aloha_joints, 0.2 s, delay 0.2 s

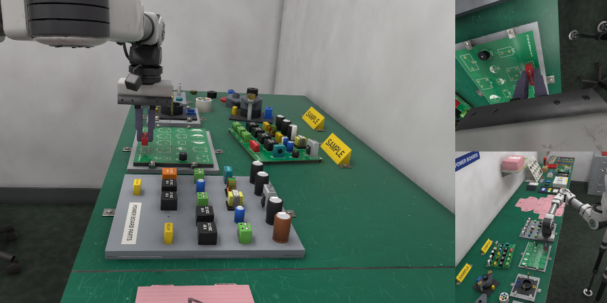R joints 49 98 -94 134 -87 82 -6, 572 102 40, 0 -1 -100, -100 0 0, 12. Torso joints 549. Base. Camera 620 -818 342, 14 93 -34, 99 -12 7
[0.860, 1.712, -1.638, 2.333, -1.511, 1.430, -0.105, 0.11, 0.549, 0.000, 0.000, 0.000]

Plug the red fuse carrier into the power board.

[0.848, 1.708, -1.644, 2.332, -1.519, 1.425, -0.094, 0.00, 0.549, 0.000, 0.000, 0.000]
